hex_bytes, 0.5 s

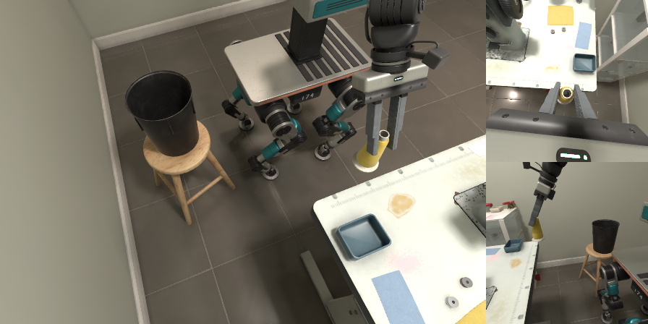R 283 510 324, 14 87 -47, -96 0 -29, 34. Camera 1435, -3 87 49, 100 3 0

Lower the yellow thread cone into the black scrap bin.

43BC626106CB7F3A50C1D
